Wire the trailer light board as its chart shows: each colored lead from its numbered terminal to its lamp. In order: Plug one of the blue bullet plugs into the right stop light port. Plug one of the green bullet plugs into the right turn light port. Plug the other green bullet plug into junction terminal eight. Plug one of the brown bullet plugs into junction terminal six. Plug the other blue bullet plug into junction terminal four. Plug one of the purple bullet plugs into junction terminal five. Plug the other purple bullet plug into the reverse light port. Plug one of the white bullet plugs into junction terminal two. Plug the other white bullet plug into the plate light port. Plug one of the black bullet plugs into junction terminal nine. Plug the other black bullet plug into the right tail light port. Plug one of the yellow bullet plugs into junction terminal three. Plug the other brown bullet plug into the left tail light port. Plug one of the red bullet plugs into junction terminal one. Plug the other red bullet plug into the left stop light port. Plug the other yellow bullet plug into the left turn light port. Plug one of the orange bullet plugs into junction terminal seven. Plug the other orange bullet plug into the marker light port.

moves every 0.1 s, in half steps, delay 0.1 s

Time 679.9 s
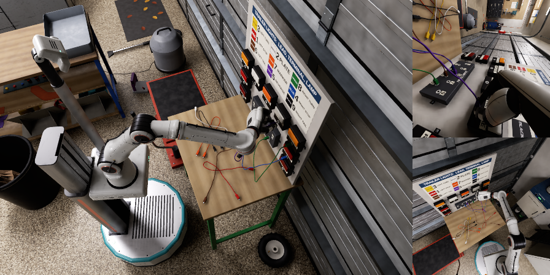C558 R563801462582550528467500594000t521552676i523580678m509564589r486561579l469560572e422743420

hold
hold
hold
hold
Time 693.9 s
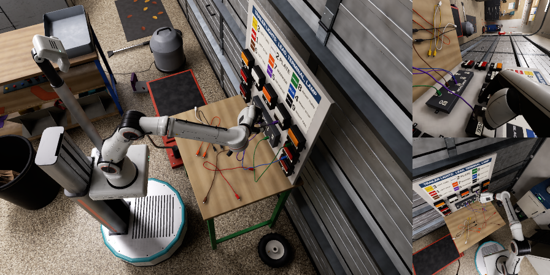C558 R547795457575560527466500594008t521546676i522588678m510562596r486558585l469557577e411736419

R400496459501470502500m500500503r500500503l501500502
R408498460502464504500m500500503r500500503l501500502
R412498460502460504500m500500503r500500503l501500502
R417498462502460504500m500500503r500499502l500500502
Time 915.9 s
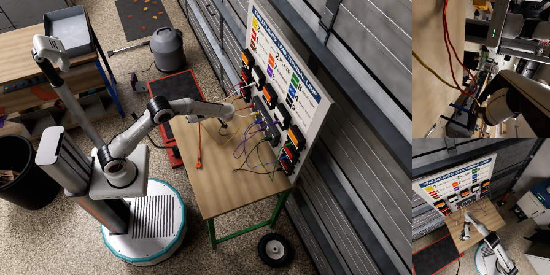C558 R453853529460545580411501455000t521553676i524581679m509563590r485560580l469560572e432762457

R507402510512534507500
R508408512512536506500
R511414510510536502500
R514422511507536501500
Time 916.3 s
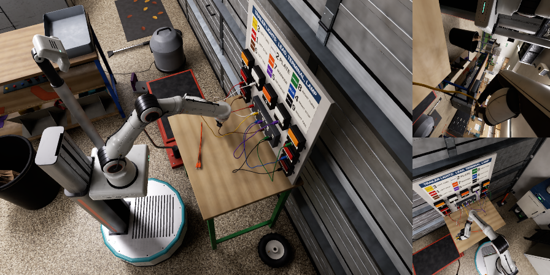C558 R456832533481537591402500480000t521553676i524581679m509563590r485560580l469560572e422748449

R517426512505538502500
R517434512504538500500
R516442510502538499500
R516450510500538500500
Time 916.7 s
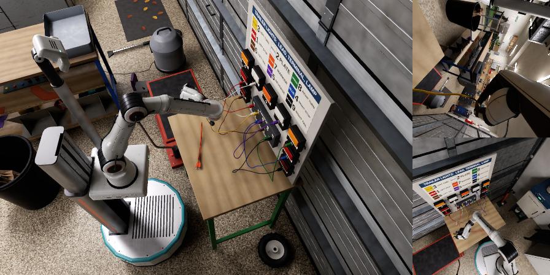C558 R462817536508535593400500508000t521553676i524581679m509563590r485560580l469560572e410737442

R516456510500538500500
R519460511500538500500
R519464511500538500500
R521466512497538499500
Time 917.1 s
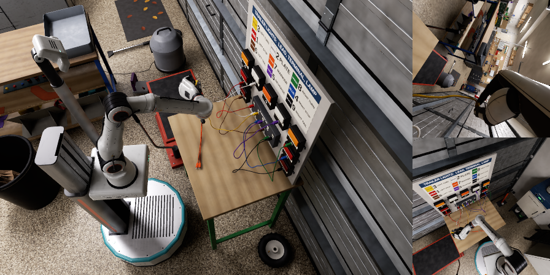C558 R468808539534536587407500536000t521553676i524581679m509563590r485560580l469560572e397730437

R523466511497538499500
R527468514498538501500
R531470514498538501500
R534474515496538502500
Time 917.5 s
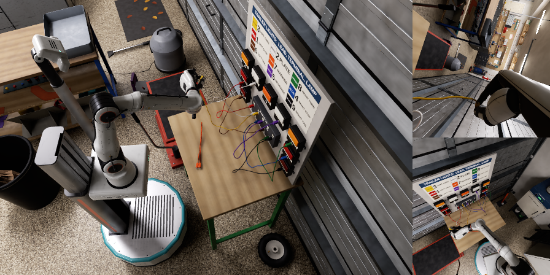C558 R475802542557538573421500561000t521553676i524581679m509563590r485560580l469560572e385726434

R534478515496538502500
R535484517497540504500
R537488518496538506500
R544490519495538507500
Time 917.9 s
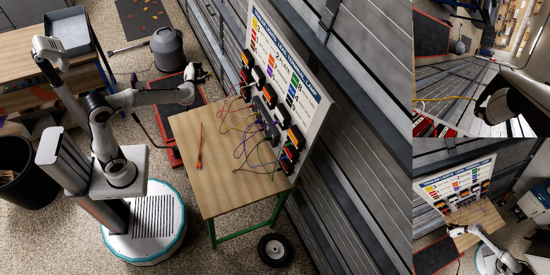C558 R484799545574542553442500581000t521553676i524581679m509563590r485560580l469560572e379725433

R554492520495536507500
R574494524496530506500
R590496525497524508500
R594500524498516505500
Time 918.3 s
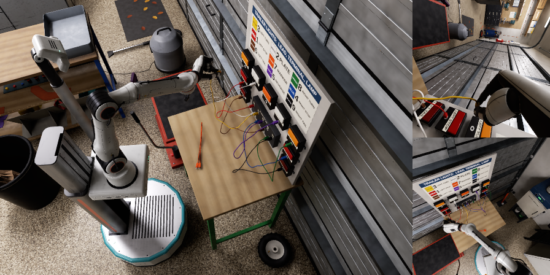C558 R499798549581549532463501593000t521553676i524581679m509563590r485560580l469560572e383726437

R586500521499508503500
R573500518500504500500
R561500517
R550502516
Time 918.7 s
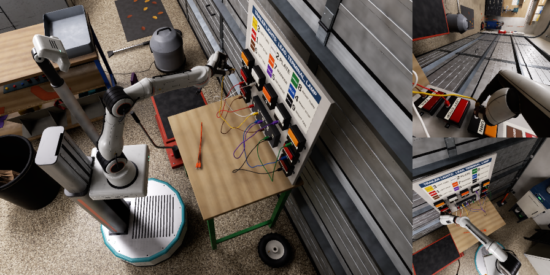C558 R517799553582552526470501595000t521553676i524581679m509563590r485560580l469560572e395731446

R537502513
R520500506
hold
hold
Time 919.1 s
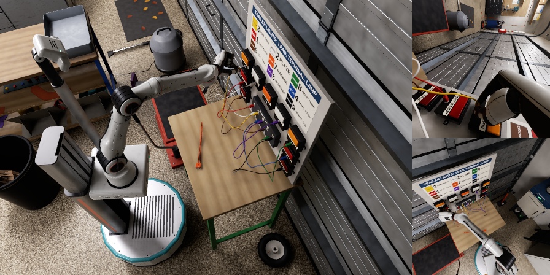C558 R524800555582551526469501595000t521553676i524581679m509563590r485560580l469560572e402735450

hold
hold
hold
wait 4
R503496501504504503500
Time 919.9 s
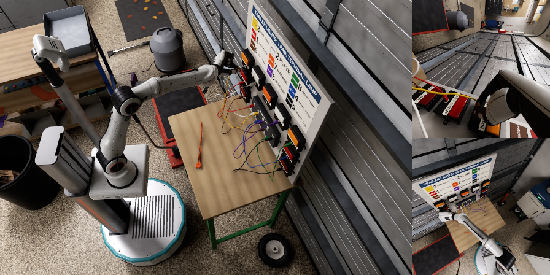C558 R524800555582551526469501595000t521553676i524581679m509563590r485560580l469560572e402735450

R505496502508506503500
R506496504509508505500
R505496502509510505500
R505494502508508503500
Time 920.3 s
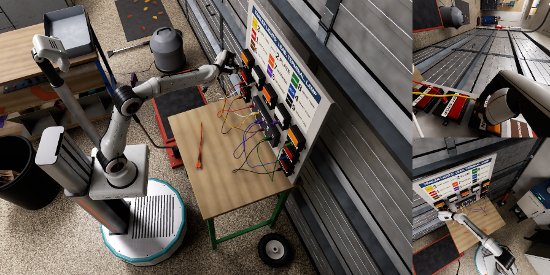C558 R525800556582552525474495596000t521553676i524581679m509563590r485560580l469560572e403735450

R504496500508508503500
R505494502508508503500
R504494503505506502500
R505494502
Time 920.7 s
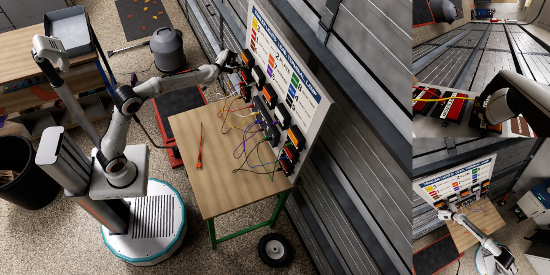C558 R527799557582553523480489597000t521553676i524581679m509563590r485560580l469560572e403736451

R506496499502500499500
R506496499502500499500
R504496500
R503496501
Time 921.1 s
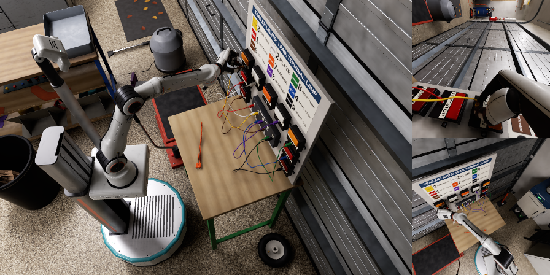C558 R529799558582553523481488597000t521553676i524581679m509563590r485560580l469560572e404737452

R502496499
R502496499
hold
hold
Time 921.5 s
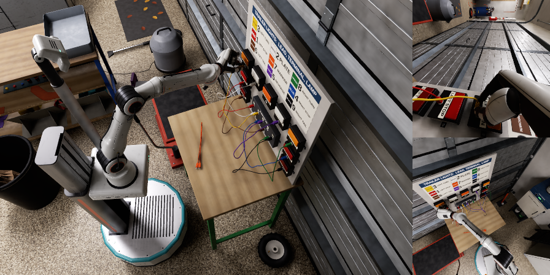C558 R529799558582553523481488597000t521553676i524581679m509563589r485560580l469560572e405737452

hold
hold
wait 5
Rt504521493m500501499r500501499
hold
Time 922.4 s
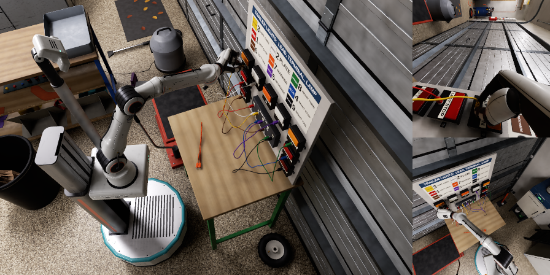C558 R529799558582553523481488597000t520553676i524581679m509563589r485560580l469560572e405737452

hold
hold
hold
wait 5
R500500496t504524491i503475490
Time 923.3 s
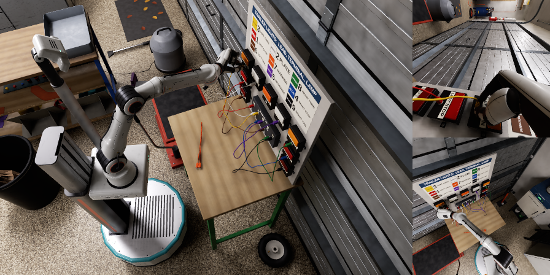C558 R529799558582553523481488597000t521553676i524581679m509564589r486561579l469560572e405737452

Rt505526490i504473489
R502502495t505527490
R504502494
R506502495i502472488
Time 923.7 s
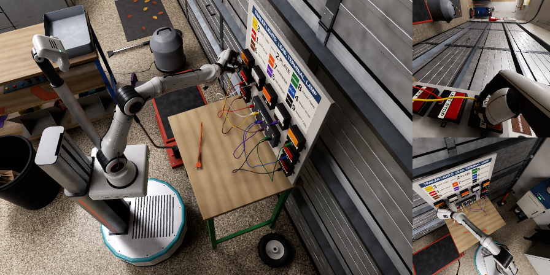C558 R529799558582553523480488597000t521554676i527581679m509564589r486561579l469560572e405737452

R508502498t506526490
R510502497
R509502500
R510500502t509525490i493473487
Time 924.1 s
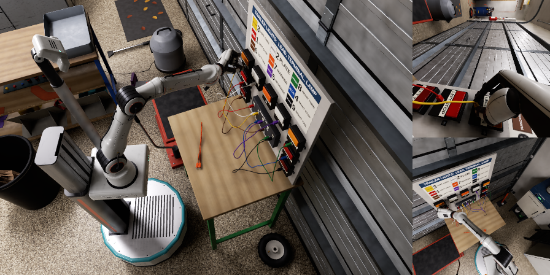C558 R531800557582553523481488597000t519555676i535578678m509564589r486561579l469560572e406738452

R512500503
Rt512525490
Rt513527490i499474488
hold
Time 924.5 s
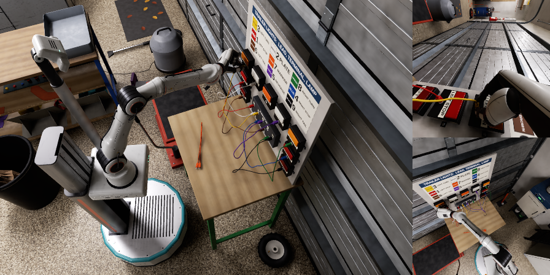C558 R531800559581553523480488597000t519553676i526579678m509564589r486561579l469560572e406738453

Rt512529489i503475490
hold
R506496495
R503496492
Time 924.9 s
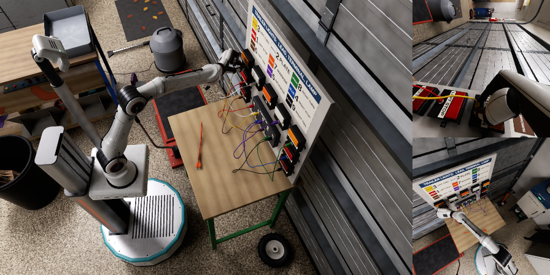C558 R531800559581553524480488597000t521552677i523579678m509564588r486561579l469560572e407739453

R498496492
R496496491
hold
hold
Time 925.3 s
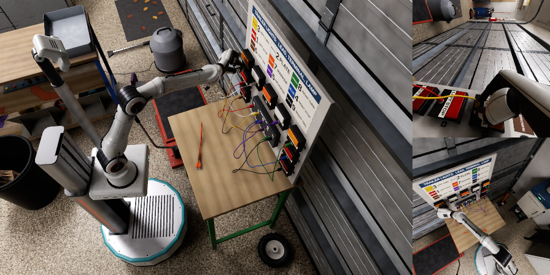C558 R531800558582553523480488597000t522553676i522581679m509564588r486561579l469560572e406738453

R496496497500500500500
hold
hold
Rt508528489i505474489
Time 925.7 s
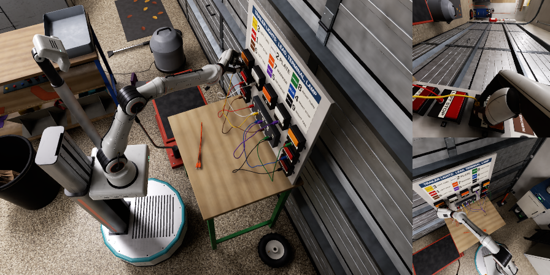C558 R531800558581553524480488597000t523553677i523581679m509564588r486561579l469560572e406738453

hold
R496498497500500500500
R496498497
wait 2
Rt504517494i502484494
R495498494500502500500t500503499i500497499
R497498493500504500500t500499500i500501500r501500500l499500500
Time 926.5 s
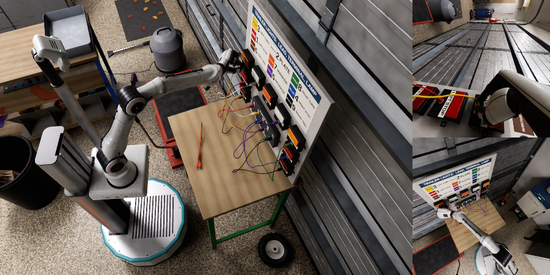C558 R531800558581553524479488597000t523553677i524581678m509564589r486561579l469560572e406738453

Rt500498500i500501500
Rt501498500i500501500
Rt501498500i500501500
Rt500493500i499506499m500498504r499499502l501500502
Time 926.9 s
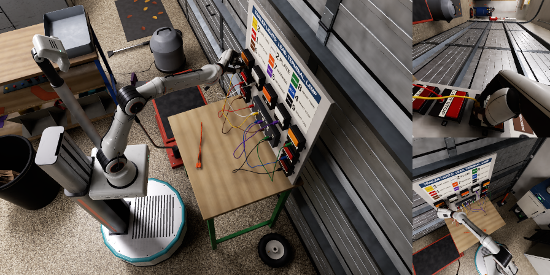C558 R531800558582553523481488597002t523550677i523584679m509564589r487561579l467560572e406738452

Rt499492500i498508499m500499506r499499505l502497506
R496496497m500498511r500495507l503495506
Rt499497500i499503500m500501507r500498509l501498505
Ri499501500m500501506r500500506l500500503
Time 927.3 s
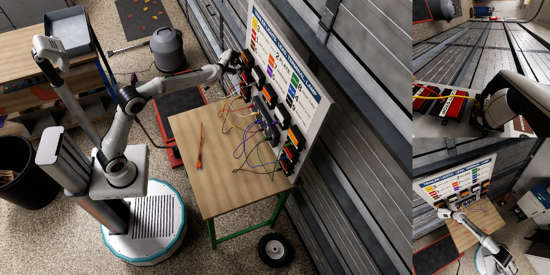C558 R531800558582553522481488597012t522543677i522591678m509563595r486559584l469556577e406738452

Rm500500503r500501505l500500502
Ri499499500m499500503r500500503l501500502
Rm499500503r500500503l501500502
R488496494m500500503r500500502l501500502
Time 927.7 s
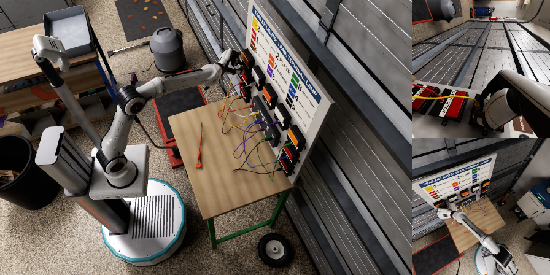C558 R531800558582553523481488597014t522542677i521592678m509562601r486558591l469556580e406738452

R463496487m500500503l500500503
R434494479i500499500
R411492472i501499500m499500502l500500502
R399494466
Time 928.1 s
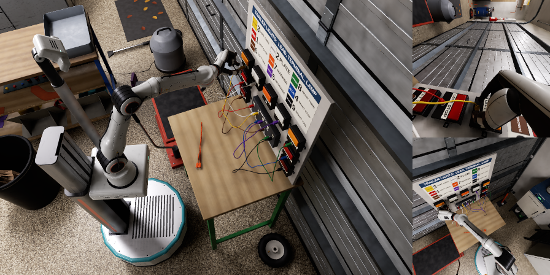C558 R524799556582553523481488597014t522542677i521591678m509562604r486558593l470556583e400734449

R391496464
R394500460
R396504455
R401510448497504508500
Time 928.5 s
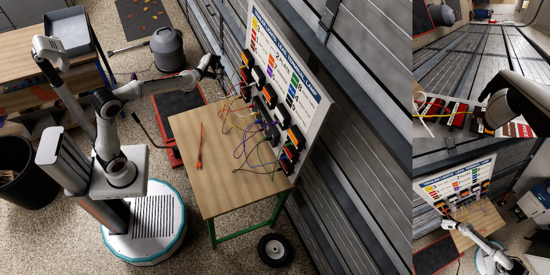C558 R502798548582552523481487597013t522542677i522591678m508562605r486558593l470556584e384726439

R409518440496512515500
R420524434496518520500m499500500
R433530430495526522500
R446534430496532524500
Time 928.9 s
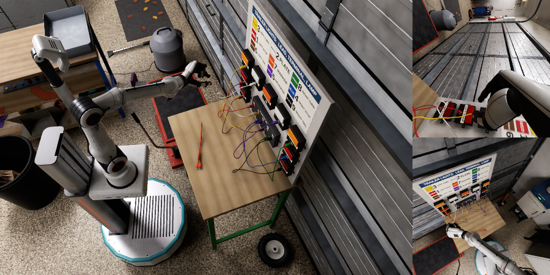C558 R482801536579559517489487599013t522542677i522591678m508562605r486558593l470556584e368723426

R458540431498534523500
R467542432496536520500i501500500m499500500
R472542433497536517500
R476544432499538516500m499500500
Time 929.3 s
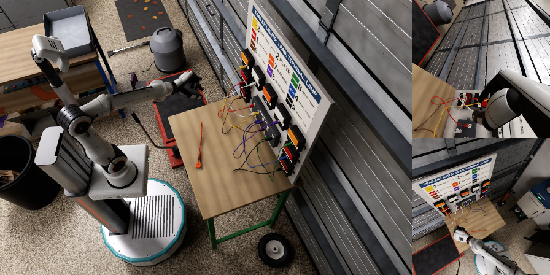C558 R472809520571571498514489598013t522542677i523591678m507562605r486558593l470556584e359724418

R481544429498538514500i501500500
R485544432497538512500
R490542434496538511500i501500500m499500500
R493544435495540509500
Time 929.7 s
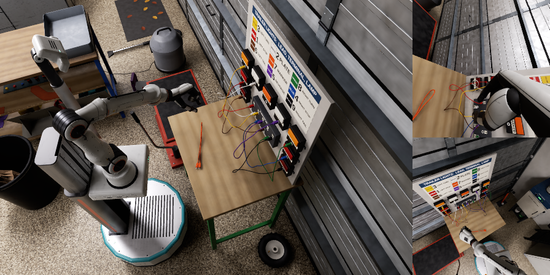C558 R467818504560578480541492591013t522542677i525590678m507562606r486558593l470556584e357724414

R496544436495540507500
R498546436495538504500
R503544437495538503500
R502546435494540501500m499500500
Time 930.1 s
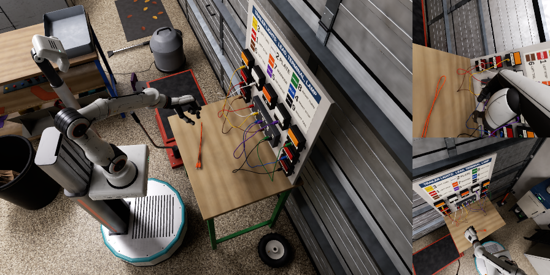C558 R465828489547580463565496576013t522542677i525590678m506562606r486558593l470556584e358724415

R502548435491540500500
R501548437490538498500
R501548437488538494500i500501500m499499500
R498550436488538493500i501501500
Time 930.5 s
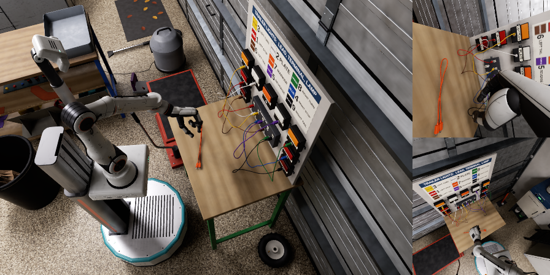C558 R465839475534579448584500554013t522542677i526590678m505562606r486558593l470556584e364723422

R497552435487536491500m498500500
R496554436483534488500
R490558434480532487500i500501500
R487562437480528490500i501501500m499500500
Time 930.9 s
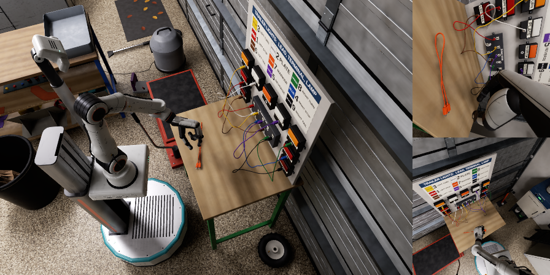C558 R463850460522572434596498530013t522542677i527590678m504562606r486558593l470556584e374724435

R487564440478522495500m498499500
R489564450479516499500
R492562461483510502500
R496556478488504503500i501501500m498500499
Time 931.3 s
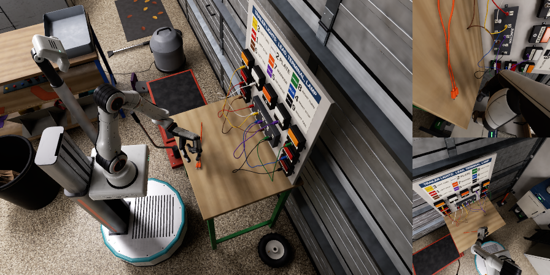C558 R460863447512560421599498513012t522542677i529590678m503562606r486558594l470556584e388730451

R497548488
R497534495
R499516498
Rm499500500
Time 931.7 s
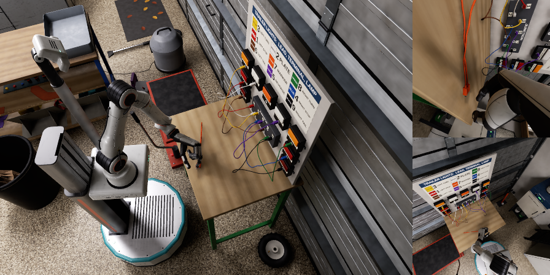C558 R459873444509556417599500511013t522542677i530590678m502562606r486558594l470556584e396737460

hold
hold
Ri498501500m495499494
Ri496501500m496499493
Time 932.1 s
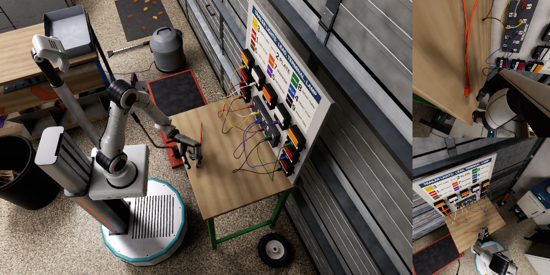C558 R459874444509556418599500511013t522542677i530590678m501562606r486558594l470556584e396737461

Ri495501500m497499493
Ri495500500m498499493
Rm499499493r500499502
Ri496499500m499499493
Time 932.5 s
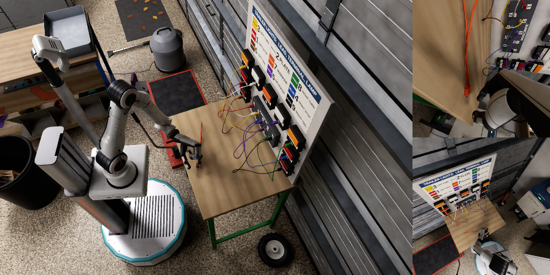C558 R459874444509556418599500511012t522542677i527592678m500559599r486558592l470556584e396737461

Rm500499493
Ri497498500
Rm501500497
Rm502500498
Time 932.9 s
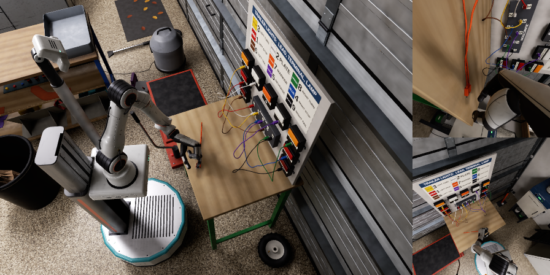C558 R459874444509556418599500511011t522542677i524592679m501557592r485558593l469556584e396737461

Ri499499499
Rm502500500
R498502496i499499500m503500500
R495510494
R493520490m503500500
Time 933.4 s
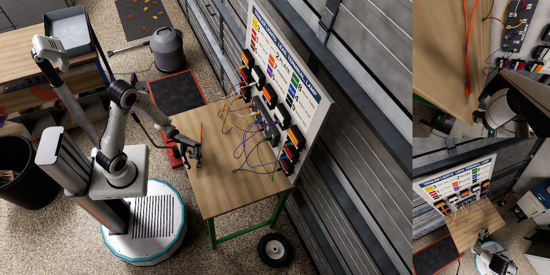C558 R459874444509556418599500511011t522542677i522592678m505557591r486557594l469556584e396737461

R494524492m503500500
R497526495
R498526496
R498524496
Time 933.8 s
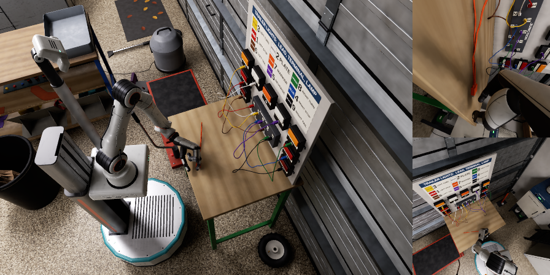C558 R458880443509556418599500511011t522542677i522591679m508557590r486557594l469556584e399740464

R499518498
R499512498
hold
hold
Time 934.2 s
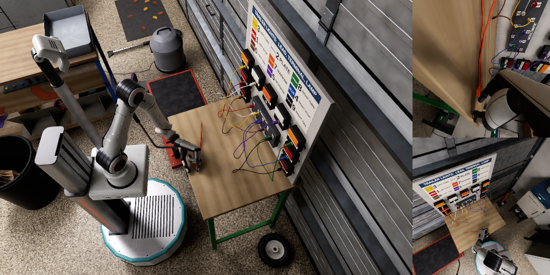C558 R458884443509556418599500511011t522542677i522591679m508557590r486557594l469556584e402743468

hold
R502502499
R504506503
R504504505
R505502506
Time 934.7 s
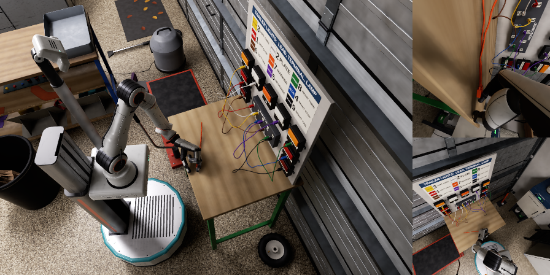C558 R459884443509556418599499511010t522542677i522590678m508557590r486557594l469556584e402744468

R509502509499502503500
R511502513499504503500
R514502515501508502500i500501500
R515500517500512500500
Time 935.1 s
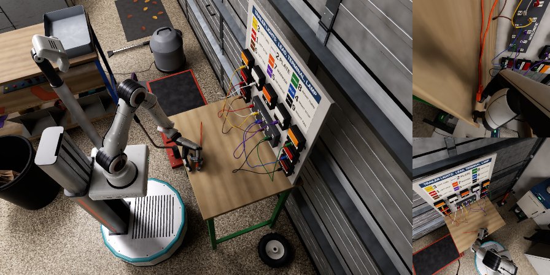C558 R460884445507556417600500508010t522542677i521590678m508557590r486557594l469556584e403745469

R516500519498514501500
R517502521499516503500
R514502520501518502500
R511500519501518502500
